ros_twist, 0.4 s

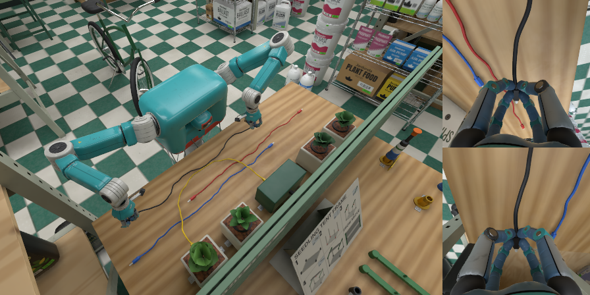R 272 -549 912, 0 -16 -99, 75 -66 11, 11, tips 0 -10 122, 11 0 122, 0 15 122, -14 0 122. L 321 196 911, 6 14 -99, -91 -41 -11, 11, tips 0 11 122, 11 0 122, 0 -14 123, -14 0 123. Base. Camera 770 -479 1791, -43 41 -80, 72 69 -3

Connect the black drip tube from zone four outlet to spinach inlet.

right_twist: {linear: {x: 0.089, y: 0.236, z: 0.055}, angular: {x: 0.00, y: 0.00, z: 0.71}}
right_gripper: {position: 0.000}
right_thumb: {thumb_x: 0.000, thumb_y: 0.000, thumb_z: 0.000}
right_index: {index_x: 0.000, index_y: 0.000, index_z: 0.000}
right_middle: {middle_x: 0.000, middle_y: 0.000, middle_z: 0.000}
right_ring: {ring_x: 0.000, ring_y: 0.000, ring_z: 0.000}
left_twist: {linear: {x: 0.087, y: 0.046, z: 0.049}, angular: {x: 0.02, y: -0.02, z: -0.65}}
left_gripper: {position: 0.000}
left_thumb: {thumb_x: 0.000, thumb_y: 0.000, thumb_z: 0.000}
left_index: {index_x: 0.000, index_y: 0.000, index_z: 0.000}
left_middle: {middle_x: 0.000, middle_y: 0.000, middle_z: 0.000}
left_ring: {ring_x: 0.000, ring_y: 0.000, ring_z: 0.000}
cmd_vel: {linear: {x: 0.000, y: 0.000}, angular: {z: 0.000}}
